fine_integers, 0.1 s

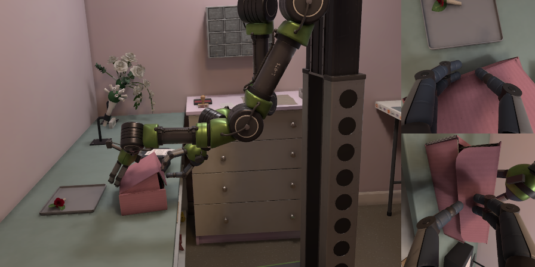R 483 12 100, 90 7 -44, 43 8 90, 16, tips 0 -17 145, 12 17 147, -12 14 146. L 655 6 88, 43 -30 -85, -39 -91 12, 24, tips 0 21 145, 12 -19 147, -12 -20 147. Base. Camera 552 1369 614, -14 -95 -27, -99 15 -5
48336,1244,10018,14386,16358,9762,1564,0,-1717,14499,1152,1733,14655,-1151,1383,14595,65483,636,8755,27793,-5174,7260,2385,0,2107,14529,1152,-1950,14656,-1152,-2025,14686,0,0,0

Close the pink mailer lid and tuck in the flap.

48615,1286,10136,14360,16366,9804,2247,0,-1790,14513,1151,1766,14706,-1152,2482,14895,65169,592,8516,27801,-5236,7132,2702,0,2408,14592,1151,-1927,14648,-1152,-1824,14586,9,-18,1
